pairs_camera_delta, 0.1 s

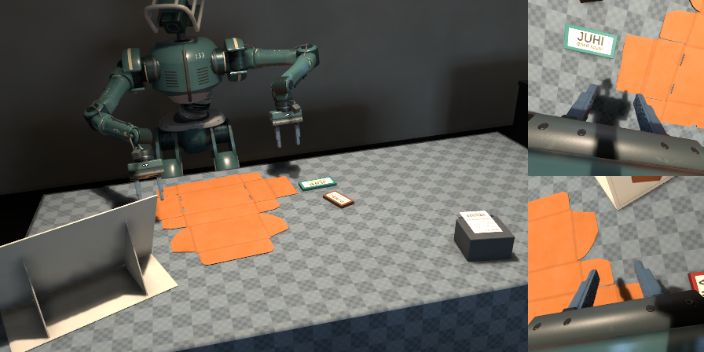R -366 73 1634, 20 96 -17, -96 17 -21, 56. L 89 -122 1847, 11 96 27, -97 16 -17, 60. Base. Camera 853, -6 -90 -44

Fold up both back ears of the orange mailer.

R: position x=+2 y=+19 z=+9 rotation rx=+0.0 ry=+0.0 rz=+0.0 grip=-35 | L: position x=-11 y=+50 z=-36 rotation rx=-4.7 ry=+0.2 rz=-0.7 grip=-35 | base forward=+0 left=+0 turn_left=+0.0
